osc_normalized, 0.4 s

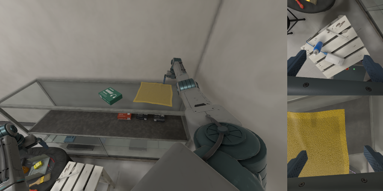R 576 -808 1092, 5 5 -100, -79 -61 -7, 110. L 724 239 991, 0 0 -100, 0 -100 0, 110. Camera 120 -60 1617, 58 -52 -62, -67 -75 0

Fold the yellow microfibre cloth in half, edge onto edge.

[-0.035, 0.021, -0.050, -0.016, -0.001, 0.012, 0.09, 0.000, 0.000, 0.000, 0.000, 0.000, 0.000, -1.00]
